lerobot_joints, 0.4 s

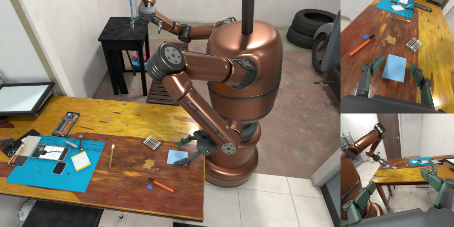R joints 59 46 -5 84 -58 90 -61, 604 -125 291, -12 96 -27, 98 15 13, 138. L joints 123 53 120 136 -74 -96 18, 343 500 41, 72 0 -70, 0 -100 0, 90. Torso joints 209. Camera 317 1023 842, 9 -68 -72, -99 -13 0
{"right_j1.pos": 58.7, "right_j2.pos": 45.6, "right_j3.pos": -5.1, "right_j4.pos": 83.9, "right_j5.pos": -58.5, "right_j6.pos": 90.0, "right_j7.pos": -60.5, "right_grip.pos": 100, "left_j1.pos": 123.0, "left_j2.pos": 52.7, "left_j3.pos": 120.0, "left_j4.pos": 135.7, "left_j5.pos": -74.4, "left_j6.pos": -96.2, "left_j7.pos": 18.4, "left_grip.pos": 65, "t1.pos": 209.2}

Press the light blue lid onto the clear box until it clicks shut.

{"right_j1.pos": 58.7, "right_j2.pos": 45.6, "right_j3.pos": -5.1, "right_j4.pos": 83.9, "right_j5.pos": -58.4, "right_j6.pos": 90.0, "right_j7.pos": -60.5, "right_grip.pos": 100, "left_j1.pos": 121.0, "left_j2.pos": 54.3, "left_j3.pos": 123.5, "left_j4.pos": 135.1, "left_j5.pos": -72.6, "left_j6.pos": -95.4, "left_j7.pos": 16.6, "left_grip.pos": 65, "t1.pos": 209.2}
